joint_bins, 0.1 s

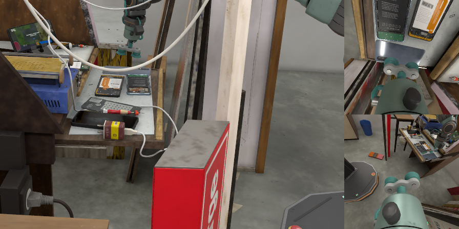R joints 124 23 37 90 -20 -51 71, 557 -33 242, -21 79 -57, 78 49 39, 40. L joints 109 10 -22 52 -25 -44 -41, 716 423 63, 16 4 -99, 70 70 14, 40. Torso joints 522. Camera -624 1552 671, 64 -64 -42, -69 -72 5

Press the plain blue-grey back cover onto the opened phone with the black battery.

128 128 128 128 128 128 128 255 115 133 138 105 129 109 129 255 128
